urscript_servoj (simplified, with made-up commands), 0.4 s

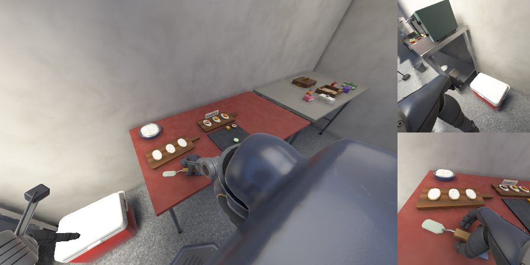R joints 8 -22 22 127 17 -63 28, 363 -311 28, 31 32 -90, 70 -71 -1, 36, tips 15 21 125, 24 72 125, 6 73 126, -10 41 63, -22 40 58. L joints 37 89 -91 124 51 -102 132, 433 131 173, 18 -21 -96, -73 -68 1, 96, tips 15 12 123, 21 -106 124, 4 -106 125, -13 -107 122, -28 -104 102. Torso joints 496. Base. Head -51 43. Camera 84 -64 623, 46 -57 -68, -78 -63 0
right: servoj([0.1358, -0.3828, 0.3811, 2.2185, 0.2964, -1.1047, 0.4814])
right: rq_move(159)
right: set_thumb([0.015, 0.021, 0.125])
right: set_index([0.024, 0.072, 0.125])
right: set_middle([0.006, 0.073, 0.126])
right: set_ring([-0.010, 0.041, 0.063])
right: set_little([-0.022, 0.040, 0.058])
left: servoj([0.6509, 1.5494, -1.5876, 2.1720, 0.8881, -1.7851, 2.2983])
left: rq_move(0)
left: set_thumb([0.015, 0.012, 0.123])
left: set_index([0.021, -0.106, 0.124])
left: set_middle([0.004, -0.106, 0.125])
left: set_ring([-0.013, -0.107, 0.122])
left: set_little([-0.028, -0.104, 0.102])
set_torso([0.496])
set_base([0.000, 0.000, 0.0000])
set_head([-0.8896, 0.7451])

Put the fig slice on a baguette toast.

right: servoj([0.1367, -0.3116, 0.4124, 2.2980, 0.2946, -1.2560, 0.4831])
right: rq_move(160)
right: set_thumb([0.016, 0.021, 0.125])
right: set_index([0.024, 0.071, 0.126])
right: set_ring([-0.010, 0.040, 0.065])
right: set_little([-0.021, 0.039, 0.059])
set_base([0.000, 0.000, 0.0004])
